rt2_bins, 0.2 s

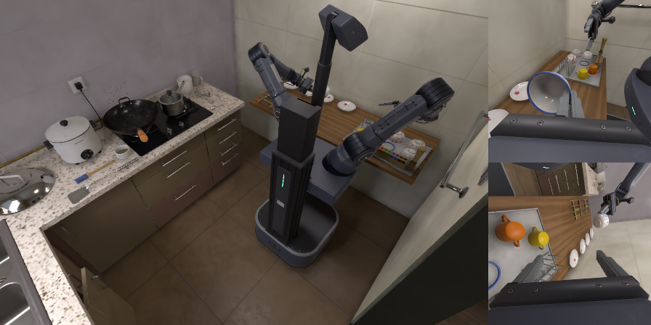R 425 -170 935, 8 87 -49, 14 48 87, 104. L 400 207 929, 27 -88 -38, -96 -28 -4, 3. Base. Camera -914 -439 1782, 49 50 -72, 69 -73 -3

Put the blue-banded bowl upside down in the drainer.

0 127 157 128 154 123 132 15 123 91 131 101 124 124 255 128 128 128
